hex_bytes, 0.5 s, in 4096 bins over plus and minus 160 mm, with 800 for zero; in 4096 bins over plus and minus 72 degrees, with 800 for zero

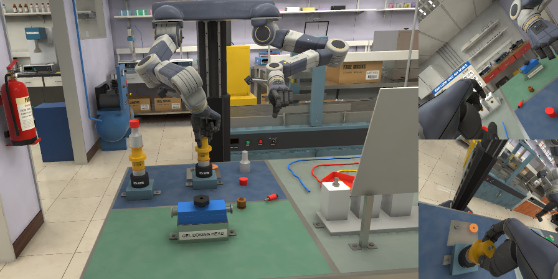R -30 336 1043, 0 100 0, 44 0 90, 25, tips 16 26 124, 24 65 125, 7 66 125, -10 40 61, -21 40 55. L 221 277 1125, -2 85 -52, 4 52 85, 34, tips 15 -13 109, 15 -81 110, 6 -43 74, -10 -40 66, -22 -39 59. Base. Camera 488, -1 30 95, 100 3 0

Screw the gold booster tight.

8057FF80B7FE806C05E6C7F374C85580B85F8218018598278028117D37F68137D2800800800800800800A3C800800800800800800800800800800800800800800800800800800
